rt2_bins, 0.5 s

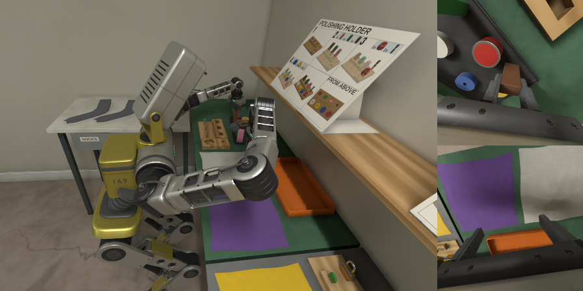R 394 -85 185, 0 0 -100, 0 100 0, 110. L 533 536 67, 15 8 -98, -45 89 0, 34. Base. Camera 95 -673 661, 22 80 -55, 97 -22 8

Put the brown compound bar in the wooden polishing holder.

0 128 128 128 128 128 128 0 78 119 155 129 128 75 200 128 128 128
